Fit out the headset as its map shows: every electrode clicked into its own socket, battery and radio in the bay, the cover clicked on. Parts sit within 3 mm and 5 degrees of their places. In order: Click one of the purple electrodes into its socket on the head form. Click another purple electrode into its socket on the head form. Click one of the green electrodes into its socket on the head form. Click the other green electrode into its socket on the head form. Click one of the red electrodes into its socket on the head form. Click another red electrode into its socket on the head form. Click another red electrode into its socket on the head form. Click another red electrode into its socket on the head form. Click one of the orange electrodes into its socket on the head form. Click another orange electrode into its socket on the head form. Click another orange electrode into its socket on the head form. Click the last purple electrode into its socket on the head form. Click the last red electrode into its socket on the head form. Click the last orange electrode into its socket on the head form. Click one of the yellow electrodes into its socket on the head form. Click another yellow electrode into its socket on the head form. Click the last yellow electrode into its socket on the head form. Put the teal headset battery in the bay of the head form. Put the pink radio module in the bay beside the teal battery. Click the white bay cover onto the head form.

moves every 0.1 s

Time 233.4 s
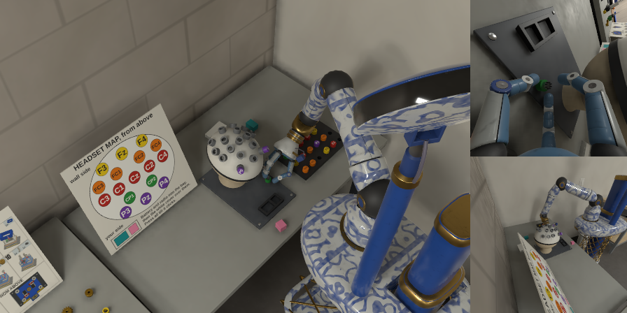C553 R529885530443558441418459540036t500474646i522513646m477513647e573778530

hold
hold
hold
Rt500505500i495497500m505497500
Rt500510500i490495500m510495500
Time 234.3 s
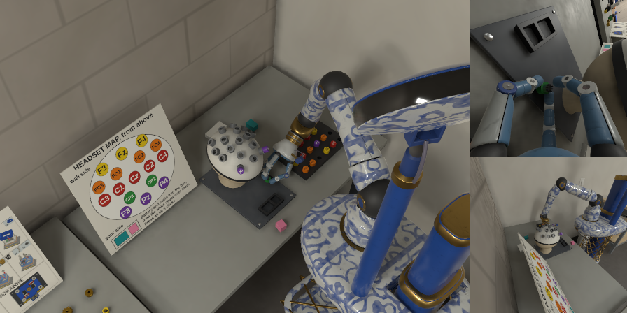C553 R528886530443558442418459540020t500481646i514508646m484511647e573778530

Rt500506498i494497498
Ri496498499m506493497
Ri498499500m505494498
Rt500504498i499500500m504494498
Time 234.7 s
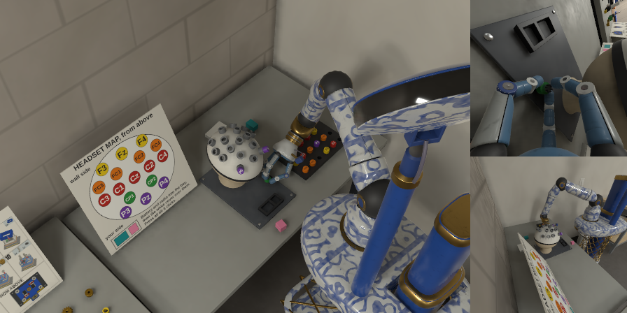C553 R528886530443558442418459540017t500481646i511506645m485510646e573778530

hold
R500496500
R500490500
R501487495502499500500
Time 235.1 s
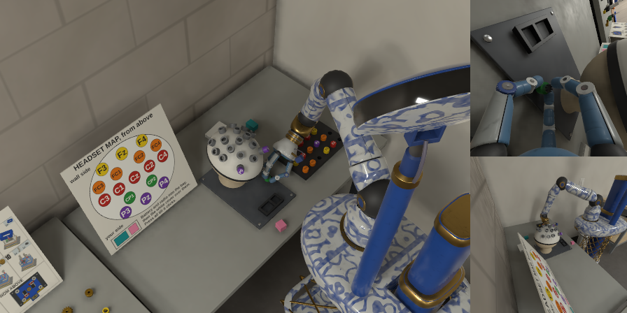C553 R528884530443558442418459540018t500481646i512507645m484510647e573776529

R504487487505496499500e495479488
R506489476508493498500
R505492464511490497500
R502495457512489496500t500506498i498498499m505493497
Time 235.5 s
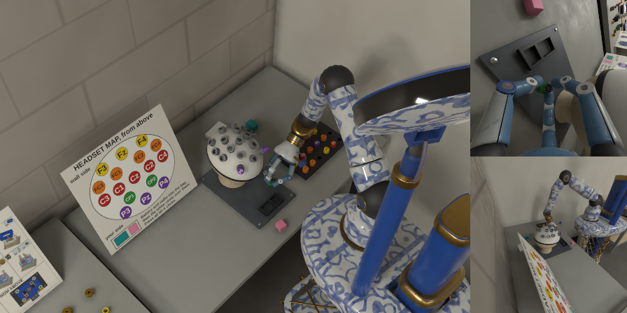C553 R530880522448564444415457530018t500481646i512507645m484510647e571764522

R498497455513489496500m505492497
R494498455513489496500t500507498i497497498m506492496
R490498456513488496500i497498498
R486499457513488496500t500507497
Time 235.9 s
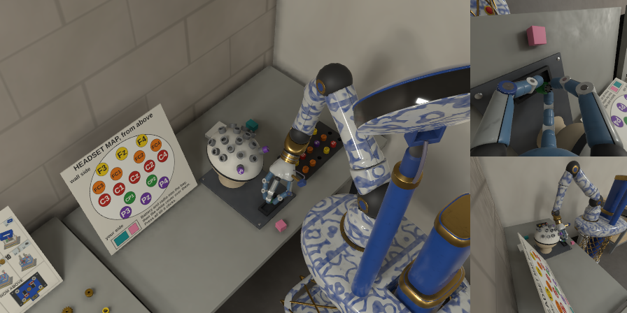C553 R527879500462579452409459504017t500481647i511506644m484509646e565753510

R482500458513489497500e480483469
R479500459513490497500
R477500461513489496500
R475500462513489496500
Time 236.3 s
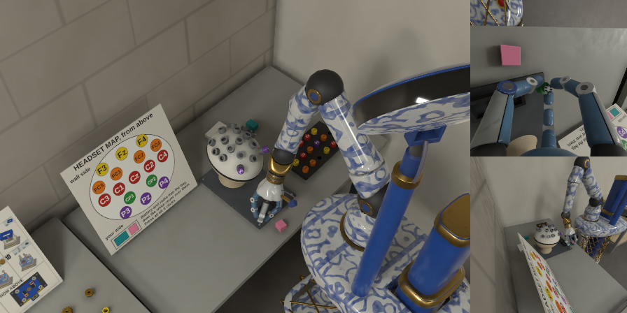C553 R519880482474589463408465481017t500481646i511506644m484509646e556746496

R472501463513490497500t500504498i501500500m504494497
R470501464513490497500
R469501465513489497500t500506498
R467501465513489498500i499499500
